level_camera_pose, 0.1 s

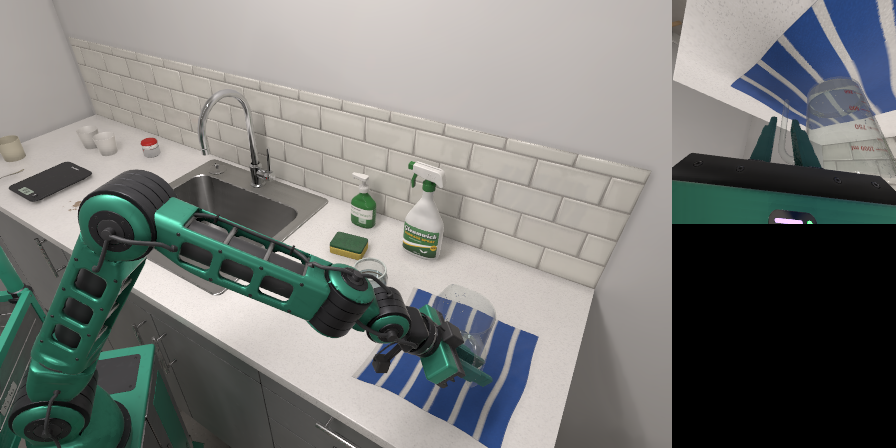R 259 723 490, 70 71 10, -11 -3 99, 26. Camera 1713, -1 60 80, 100 2 0
R565681372570571510489497599026

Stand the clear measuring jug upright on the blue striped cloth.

R565681372570571511489497599026
